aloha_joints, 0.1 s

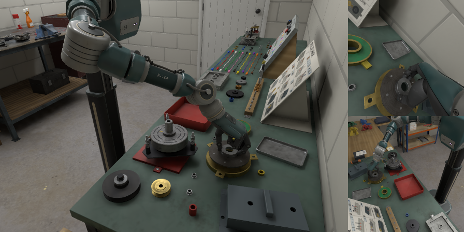R joints 75 51 -104 85 53 -33 45, 621 -232 56, -1 -1 -100, 98 20 -1, 43, tips 15 15 124, 25 72 125, 5 74 125, -10 42 56, -22 41 51. Torso joints 824. Base. Camera 713 -848 534, -37 78 -51, 91 42 -2
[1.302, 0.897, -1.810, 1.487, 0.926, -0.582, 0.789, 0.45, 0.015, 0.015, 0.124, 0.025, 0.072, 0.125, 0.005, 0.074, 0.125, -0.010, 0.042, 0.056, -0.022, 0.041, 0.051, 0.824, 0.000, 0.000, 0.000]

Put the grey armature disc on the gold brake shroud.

[1.274, 0.887, -1.803, 1.469, 0.895, -0.565, 0.807, 0.29, 0.017, 0.056, 0.111, 0.022, 0.051, 0.119, 0.005, 0.052, 0.117, -0.011, 0.042, 0.056, -0.021, 0.041, 0.051, 0.824, 0.000, 0.000, 0.000]
